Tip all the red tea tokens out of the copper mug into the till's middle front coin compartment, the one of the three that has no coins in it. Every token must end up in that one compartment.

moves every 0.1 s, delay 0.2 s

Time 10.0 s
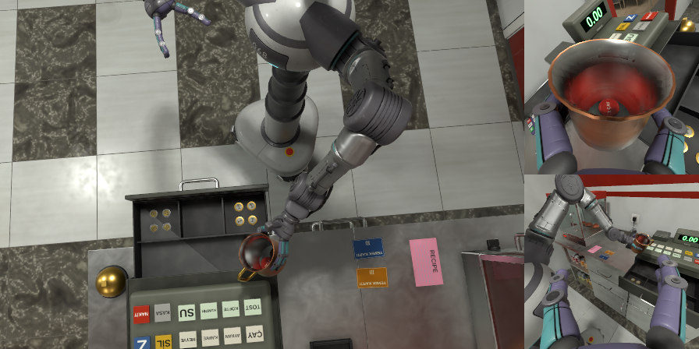C581 R470656342563518424424495436083t500450596i508549597m492549597e438667427 L502703241445544429448548570068t500539597i508460597m492459597e549642298

L471508505490513490500
L472511503490514491500
L473513502489514491500
L474515501489513492500
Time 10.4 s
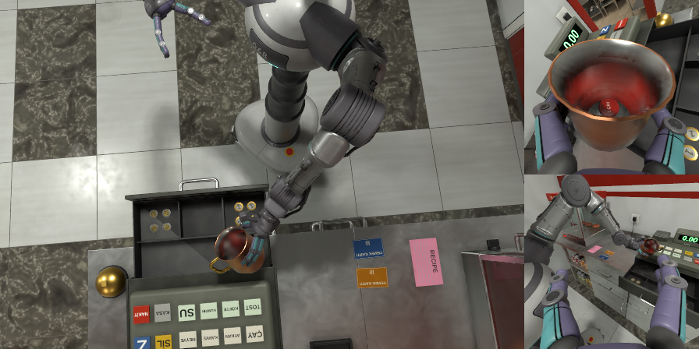C581 R470656342563518424424495436083t500450596i508549597m492549597e438667427 L491706243439544434468563571068t500539597i508460597m492459597e541644298

L475517501488512492500
L476518501488512493500
L477518500488513493500
L480517500487513494500
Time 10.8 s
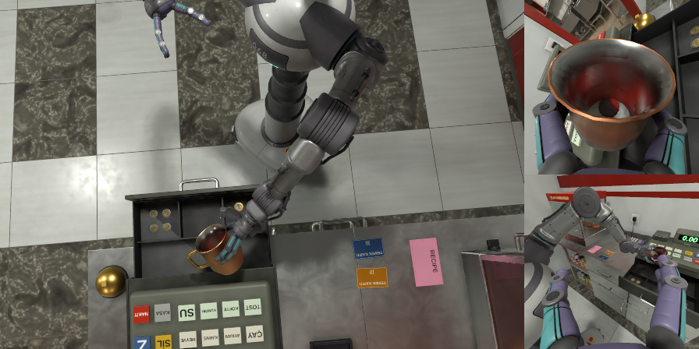C581 R470656342563518424424495436083t500450596i508549597m492549597e438667427 L478714244431541440493578562068t500539597i508460597m492459597e530655296

L482517500486513494500
L483517500486512495500
L485516500486512496500
L488515501485512496500
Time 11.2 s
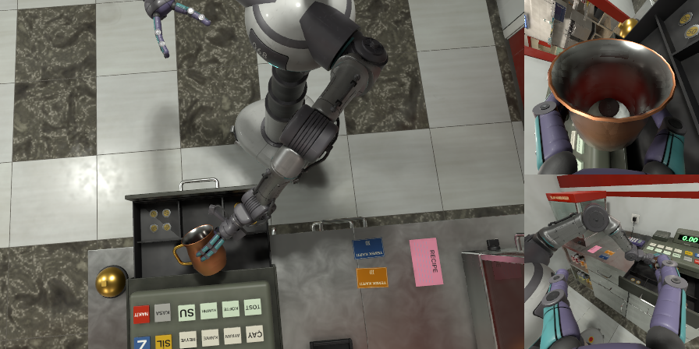C581 R470656342563518424424495436083t500450596i508549597m492549597e438667427 L470720244424537446509588547068t500539597i508460597m492459597e526663295

L491515501485511496500
L494515503485511497500
L495514504485511498500
L496512504484511499500
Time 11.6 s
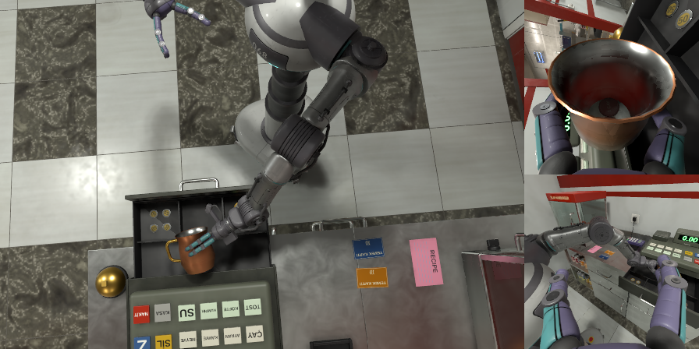C581 R470656342563518424424495436083t500450596i508549597m492549597e438667427 L464727244418531453522594525068t500539597i508460597m492459597e522673295

L497510505484511499500
L498507506484510500500
L498504505484510501500
L498502505485509501500
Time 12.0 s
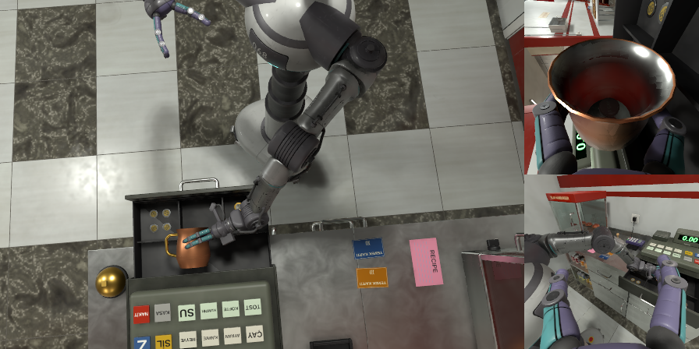C581 R470656342563518424424495436083t500450596i508549597m492549597e438667427 L462733246410522462526596495068t500539597i508460597m492459597e521684294

L499500506486508501500
L499497506487507502500
L500495506487507502500
L500495506487506502500
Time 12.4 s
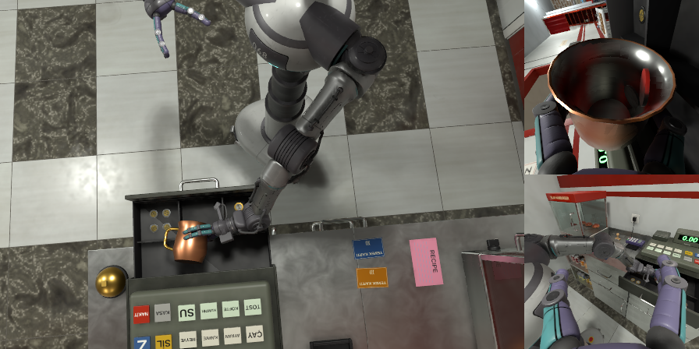C581 R470656342563518424424495436083t500450596i508549597m492549597e438667427 L461734249405513470522593470068t500539597i508460597m492459597e521689295

L500494505488506503500
L501493505488506503500
L502493506487505503500
L502492506487504503500
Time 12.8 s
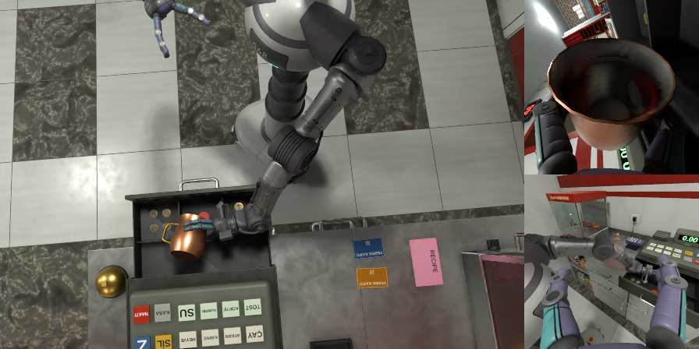C581 R470656342563518424424495436083t500450596i508549597m492549597e438667427 L461732251403505477516587454068t500539597i508460597m492459597e522690295

L501491506488504504500
L501489506488504504500
L502490506489503503500
L502492505491501503500
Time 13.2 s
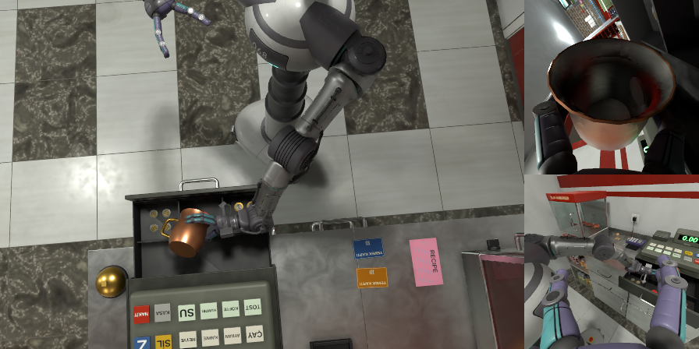C581 R470656342563518424424495436083t500450596i508549597m492549597e438667427 L461729253401496483508577437068t500539597i508460597m492459597e522690295

L501494503494501502500
hold
hold
hold
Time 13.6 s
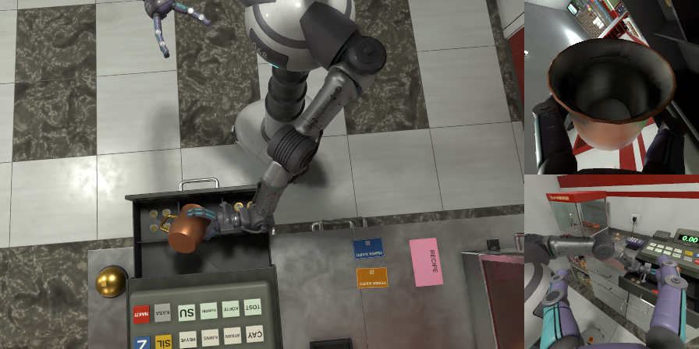C581 R470656342563518424424495436083t500450596i508549597m492549597e438667427 L462725256401491487503568427068t500539597i508460597m492459597e521688295

hold
L500502499503499499500
L499506497507498498500
L499510494512497497500
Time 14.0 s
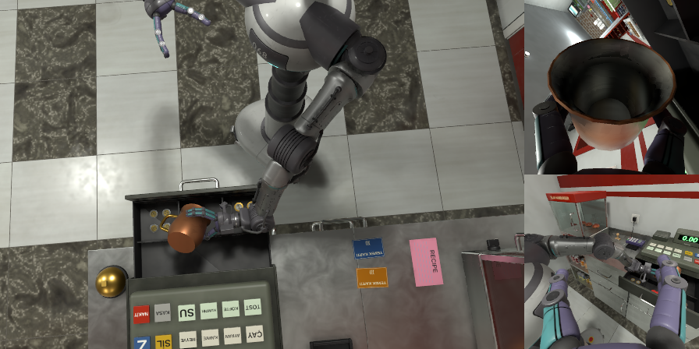C581 R470656342563518424424495436083t500450596i508549597m492549597e438667427 L462725256401490488503568427068t500539597i508460597m492459597e521688295

L498511493516496496500
L498511492517495495500
L499510492517493495500
L500508493517492496500
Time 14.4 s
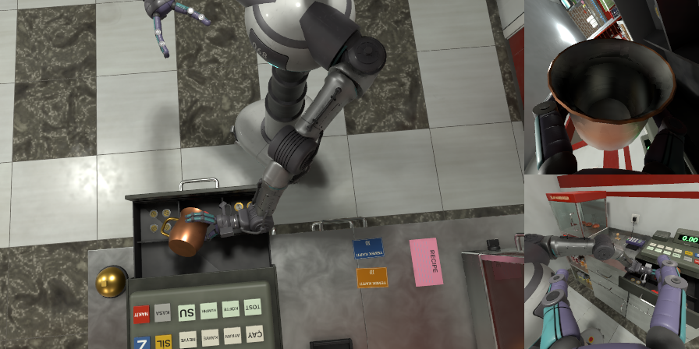C581 R470656342563518424424495436083t500450596i508549597m492549597e438667427 L461729253402498482509579440068t500539597i508460597m492459597e522690295

L500506493517492497500
L500504493517492498500
L501503493517491498500
L502500493516490498500
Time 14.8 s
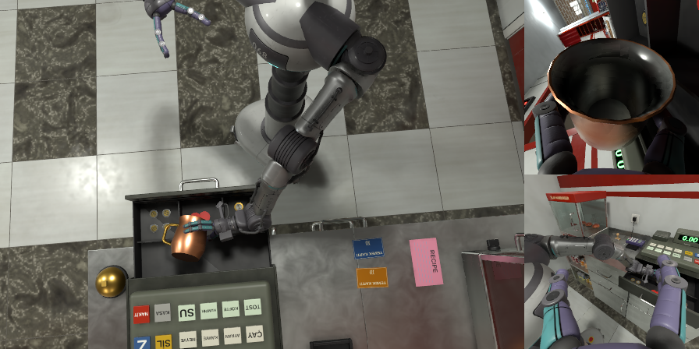C581 R470656342563518424424495436083t500450596i508549597m492549597e438667427 L461733250404510473520591463068t500539597i508460597m492459597e521689295

L503497494516490499500
L504494495516490500500
L504491495516490500500
L504488495516489501500
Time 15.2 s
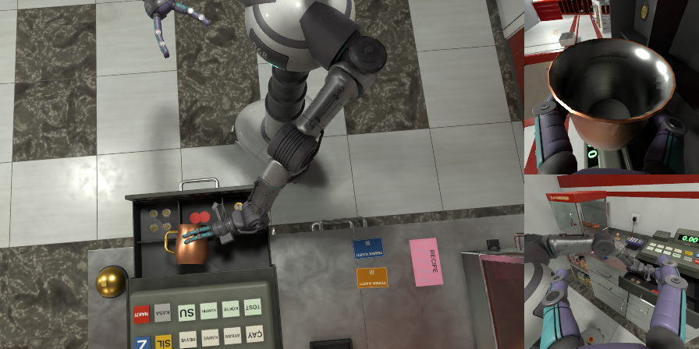C581 R470656342563518424424495436083t500450596i508549597m492549597e438667427 L462734246410521462526596494068t500539597i508460597m492459597e521683294

L505486496515489502500
L506484497515489502500
L508483498515489503500
L510483499514488504500
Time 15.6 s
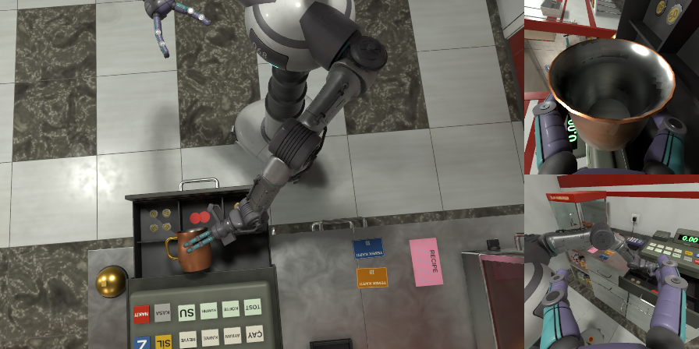C581 R470656342563518424424495436083t500450596i508549597m492549597e438667427 L464729244416529455523596518068t500539597i508460597m492459597e522676294

L513483500514488504500
L516482500514488504500
L518482501514488505500e509475504
L520482501513488506500
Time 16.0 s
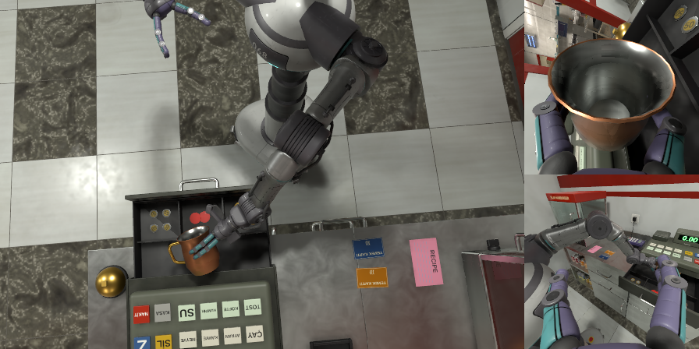C581 R470656342563518424424495436083t500450596i508549597m492549597e438667427 L468722244423536448513590542068t500539597i508460597m492459597e525666295

L522481501512487506500
L523480500512487507500
L525481500512487508500
L526482500511487508500
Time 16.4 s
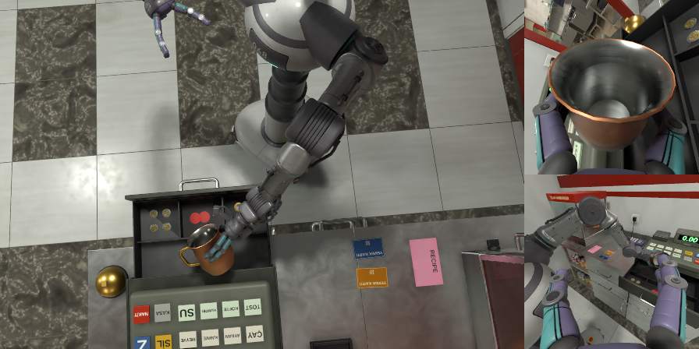C581 R470656342563518424424495436083t500450596i508549597m492549597e438667427 L477715244430541441496580560068t500539597i508460597m492459597e530655297

L527484499511487508500
L527486498510487509500
L528488497510487510500
L529490496509487510500
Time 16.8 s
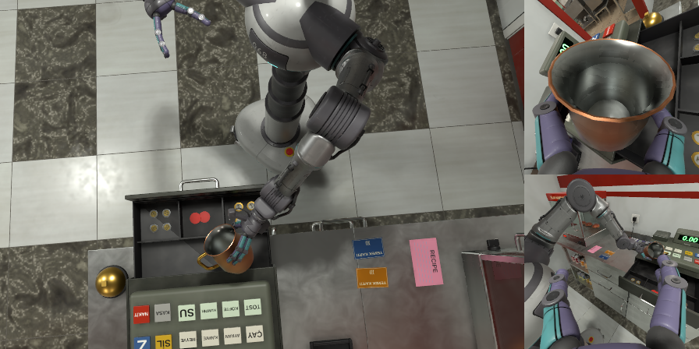C581 R470656342563518424424495436083t500450596i508549597m492549597e438667427 L489707243438544435472565571068t500539597i508460597m492459597e541645298

L530493494509486510500
L529496493508486510500
L529499492507486511500
L529503490507486511500m500535497
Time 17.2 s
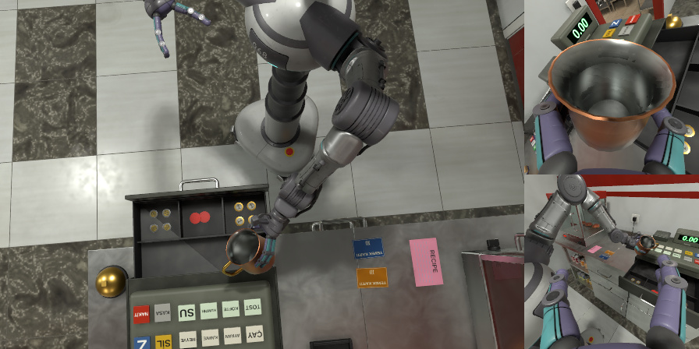C581 R470656342563518424424495436083t500450596i508549597m492549597e438667427 L500703241444544430451550571068t500539597i508460597m492459597e549642298

L529507488506486511500
L529512485505486512500
L529518484505486512500
L528525482504486512500
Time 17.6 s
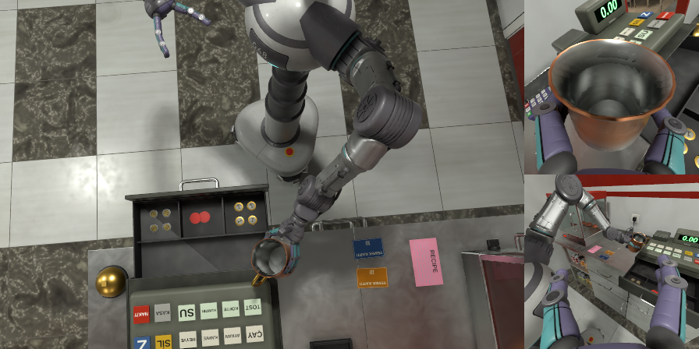C581 R470656342563518424424495436083t500450596i508549597m492549597e438667427 L515705236453543423427531561068t500539597i508460597m492459597e560645294

L527530480504486512500
L525533477503486512500e510533483
L524535477502486512500e506537484
L520539480501489510500e503539486
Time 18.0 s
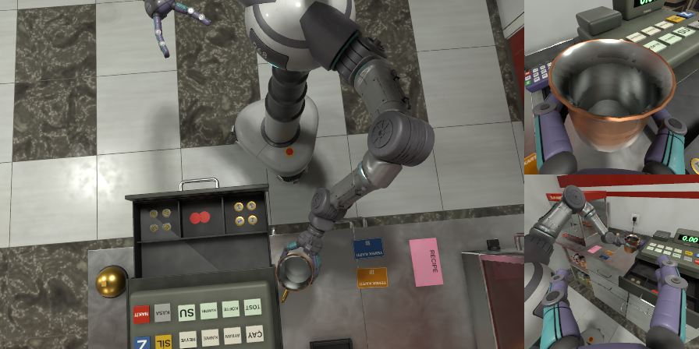C581 R470656342563518424424495436083t500450596i508549597m492549597e438667427 L525715229461541417414515548068t500539597i508460597m492459597e566653289

L514542486501492507500
L507538493500496503500
L502531498
L500523501500500500500
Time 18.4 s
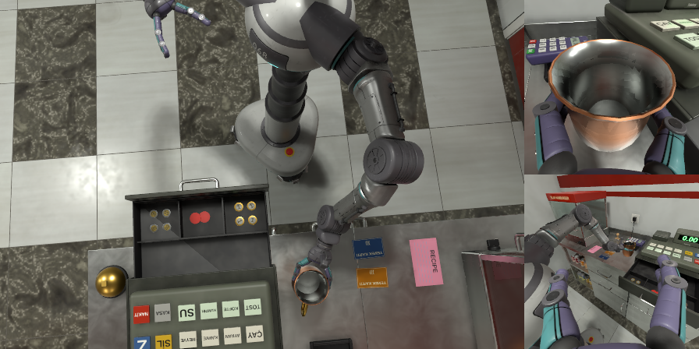C581 R470656342563518424424495436083t500450596i508549597m492549597e438667427 L534732220470538412406501533068t500539597i508460597m492459597e566670282

L499516501
L499510501
L500506500
L500503500
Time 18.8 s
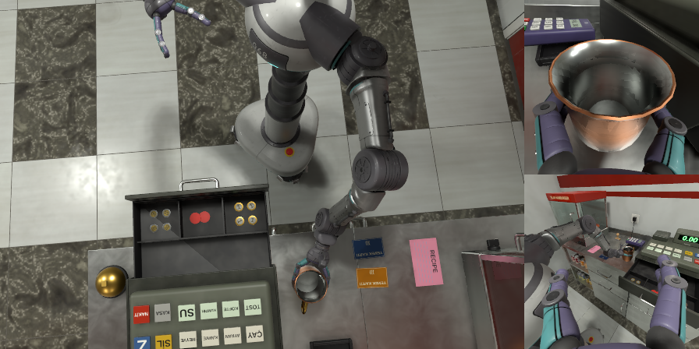C581 R470656342563518424424495436083t500450596i508549597m492549597e438667427 L534743220471538412405500532068t500539597i508460597m492459597e564679281

hold
hold
Lt500471497i500525499m500527499
Lt500490501i500509501m500509501
Lt500501500i500499500m500499500
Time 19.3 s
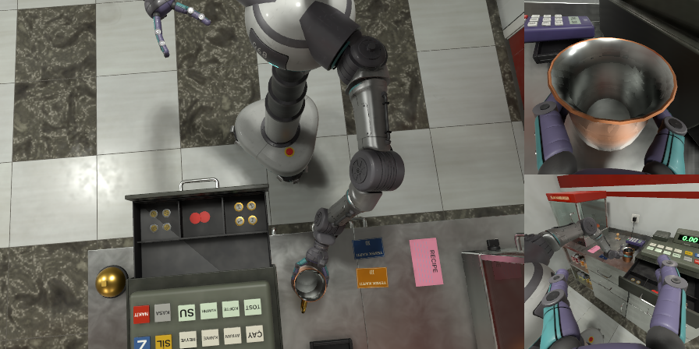C581 R470656342563518424424495436083t500450596i508549597m492549597e438667427 L534744220471537412405500532069t500540597i508460597m492459597e563681281

hold
Li500499500m500499500
Lt500500501
Lt500502500i500497500m500497500
Lt500508500i500493500m500493500
Lt500511498i500490498m500491498
Lt500508498i500493498m500494498
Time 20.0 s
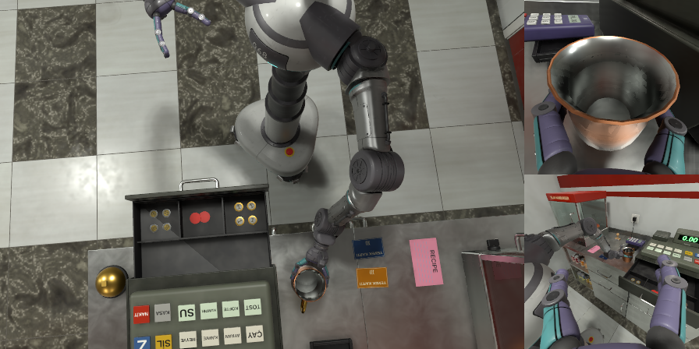C581 R470656342563518424424495436083t500450596i508549597m492549597e438667427 L534745220471537412405500532076t500543597i508456597m492455597e563681281

Li500498499m500498499
Lt500500499
L501499501t500501499i500499500m500499500
L502497505t500504497i500495497m500496498
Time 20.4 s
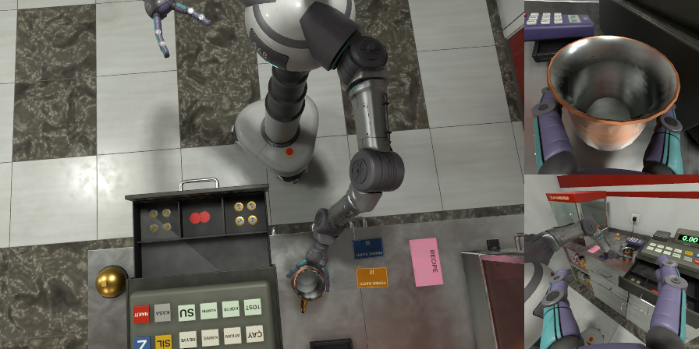C581 R470656342563518424424495436083t500450596i508549597m492549597e438667427 L534745220471538412405500532083t500552595i508449595m492448595e563681281

L504495512t500505497
L507491521m500497498
L509487528
L510479530
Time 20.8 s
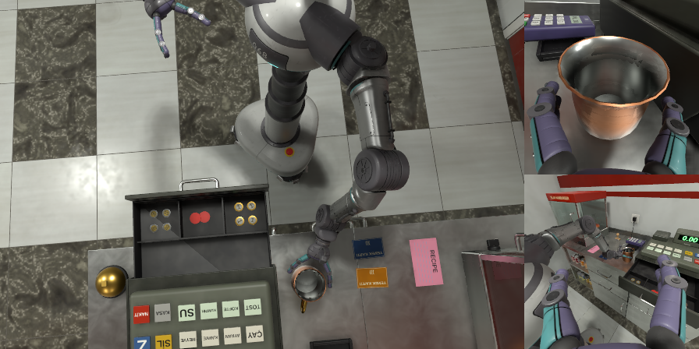C581 R470656342563518424424495436083t500450596i508549597m492549597e438667427 L536743223471538412405500532083t500556592i508445593m492445594e565679281

L510472529
L509465526
L508462523e516466516
L506469517
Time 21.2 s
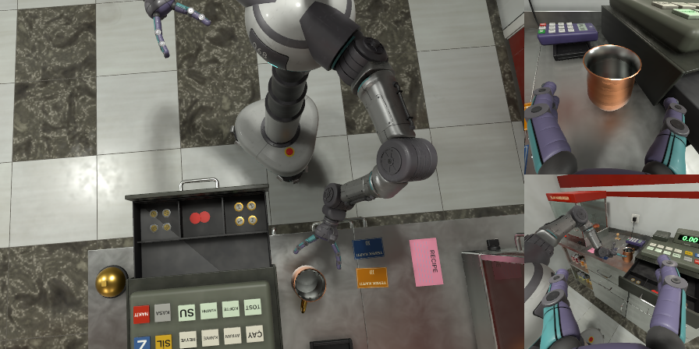C581 R470656342563518424424495436083t500450596i508549597m492549597e438667427 L540733236471538412405500532083t500557592i508444593m492444593e574669284

L504478511
L502489505
hold
hold
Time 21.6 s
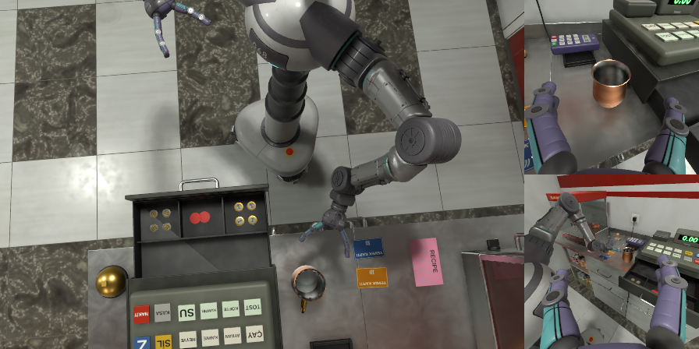C581 R470656342563518424424495436083t500450596i508549597m492549597e438667427 L542721242471537412405500532083t500557592i508444593m492444593e579656290

hold
hold
hold
hold
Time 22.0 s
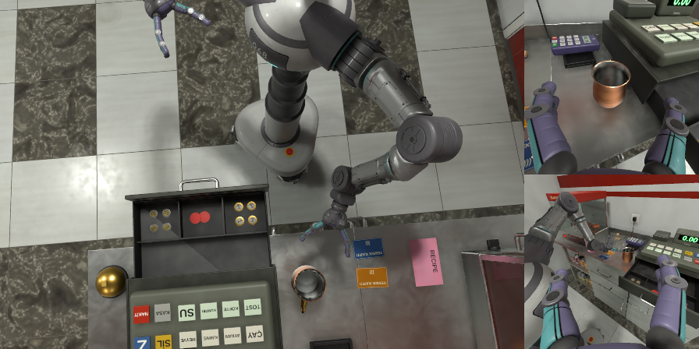C581 R470656342563518424424495436083t500450596i508549597m492549597e438667427 L542721242471538412405500532083t500557592i508444593m492444593e579656290

hold
hold
hold
hold
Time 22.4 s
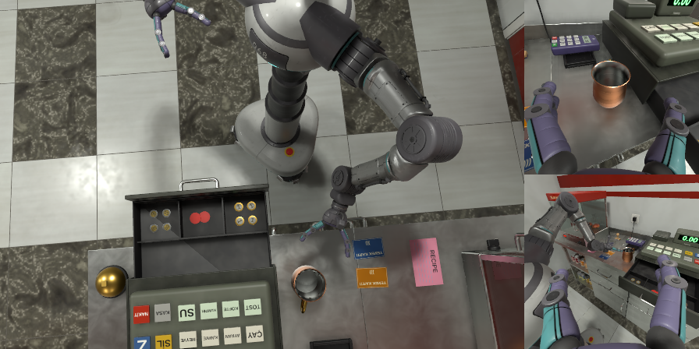C581 R470656342563518424424495436083t500450596i508549597m492549597e438667427 L542721242471537412405500532083t500557592i508444593m492444593e579657290

done
